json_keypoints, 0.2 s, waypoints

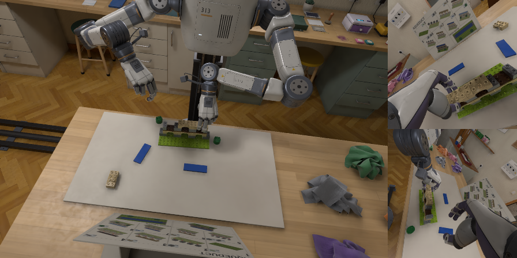R 407 -231 245, 0 1 -100, 58 81 1, 40, tips 15 19 124, 24 74 125, 6 74 125, -10 40 66, -22 39 59. L 403 -6 100, 2 -2 -100, -99 -11 -1, 26, tips 15 -23 124, 24 -63 126, 6 -65 125, -10 -43 56, -21 -38 54. Base. Camera 1040 -44 851, -63 1 -78, -9 99 9
{"right": {"points": [406.1, -232.0, 365.2, 388.8, -255.8, 245.1, 424.2, -206.8, 245.4], "thumb": [15.0, 18.8, 124.4], "index": [23.5, 74.3, 125.2], "middle": [5.9, 74.2, 125.3], "ring": [-9.8, 40.1, 65.8], "little": [-21.6, 39.0, 59.1]}, "left": {"points": [401.1, -3.6, 219.9, 379.9, -8.7, 99.6, 426.1, -3.6, 100.2], "thumb": [14.6, -22.6, 124.4], "index": [24.4, -63.4, 125.8], "middle": [6.2, -64.7, 124.9], "ring": [-10.4, -43.1, 56.1], "little": [-20.9, -38.2, 53.6]}, "base": [0.0, 0.0, 0.000]}

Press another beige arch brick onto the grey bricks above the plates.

{"right": {"points": [406.1, -231.8, 365.1, 388.8, -255.6, 244.9, 424.1, -206.6, 245.3], "thumb": [15.1, 18.9, 124.4], "index": [23.5, 74.4, 125.2], "middle": [5.9, 74.1, 125.3], "ring": [-9.9, 40.0, 65.9], "little": [-21.4, 38.9, 58.6]}, "left": {"points": [401.3, -3.5, 221.4, 378.0, -8.9, 101.1, 428.0, -3.4, 101.8], "thumb": [14.6, -20.0, 124.4], "index": [24.4, -66.4, 125.8], "middle": [6.2, -67.7, 124.9], "ring": [-10.6, -43.3, 55.6], "little": [-20.6, -39.1, 54.1]}, "base": [0.0, 0.1, 0.000]}
